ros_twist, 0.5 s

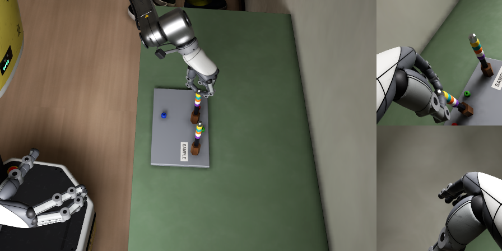R 362 -419 558, 54 84 7, 84 -54 -4, 104, tips 9 -10 133, 25 112 135, 7 113 135, -11 113 131. L 609 160 151, 0 -1 -100, -91 42 0, 1, tips 18 -38 123, 20 -64 124, 7 -47 70, -10 -45 62. Base. Camera 586 -930 1444, 0 60 -80, 99 11 9

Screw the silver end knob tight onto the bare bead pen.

right_twist: {linear: {x: 0.000, y: 0.000, z: 0.000}, angular: {x: 0.00, y: 0.00, z: 0.00}}
right_gripper: {position: 0.104}
right_thumb: {thumb_x: 0.000, thumb_y: 0.000, thumb_z: 0.000}
right_index: {index_x: 0.000, index_y: 0.000, index_z: 0.000}
right_middle: {middle_x: 0.000, middle_y: 0.000, middle_z: 0.000}
right_ring: {ring_x: 0.000, ring_y: 0.000, ring_z: 0.000}
left_twist: {linear: {x: -0.001, y: -0.001, z: 0.000}, angular: {x: 0.00, y: 0.00, z: -0.16}}
left_gripper: {position: 0.000}
left_thumb: {thumb_x: 0.001, thumb_y: 0.002, thumb_z: 0.001}
left_index: {index_x: -0.002, index_y: 0.000, index_z: 0.000}
left_middle: {middle_x: 0.000, middle_y: -0.001, middle_z: -0.002}
left_ring: {ring_x: -0.002, ring_y: -0.003, ring_z: -0.002}
cmd_vel: {linear: {x: 0.000, y: 0.000}, angular: {z: 0.000}}
